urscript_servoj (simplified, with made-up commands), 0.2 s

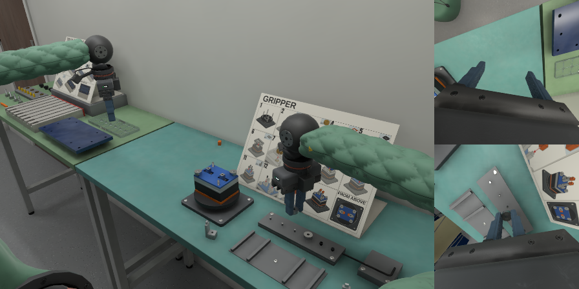R joints 87 51 -90 116 -93 88 9, 697 -204 938, 0 0 -100, 82 -57 0, 19. L joints 104 63 -98 98 96 -93 -11, 784 459 1064, 0 0 -100, 71 71 0, 88. Torso joints 637. Camera 6 -389 1487, 77 44 -46, 47 -88 -5
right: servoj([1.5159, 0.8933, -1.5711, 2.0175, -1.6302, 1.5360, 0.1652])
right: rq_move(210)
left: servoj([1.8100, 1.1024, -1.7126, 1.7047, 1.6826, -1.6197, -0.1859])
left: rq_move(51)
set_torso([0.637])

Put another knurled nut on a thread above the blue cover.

right: servoj([1.5574, 0.8462, -1.5699, 1.9992, -1.5912, 1.5568, 0.0447])
right: rq_move(255)
left: servoj([1.8111, 1.1018, -1.7121, 1.7033, 1.6835, -1.6212, -0.1865])
set_torso([0.635])
